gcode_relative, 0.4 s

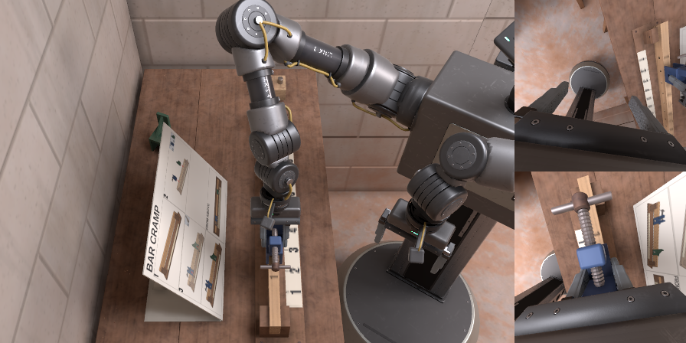R 428 -340 161, 23 16 -96, 55 -83 0, 38. L 383 -62 329, 0 0 -100, 0 -100 0, 110. Base. Camera 959 -41 1251, -50 -33 -80, -55 83 1

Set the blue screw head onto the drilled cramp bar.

T1 G91 G1 X0.9 Y0.9 Z-5.4 A0.0 B-0.8 C0.5 S0.4
